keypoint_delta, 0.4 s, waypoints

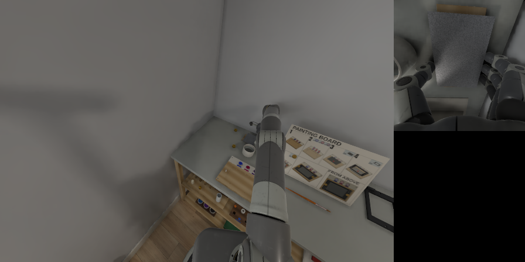R 468 784 729, 1 100 1, 60 -2 80, 108, tips 0 -68 176, 30 63 178, 0 63 178, -30 62 178. Base. Camera 808, 0 68 73, 100 0 0

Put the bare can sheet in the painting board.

R499459498503501504498501497t500502500i500498500m500499500r500498500 B500500500
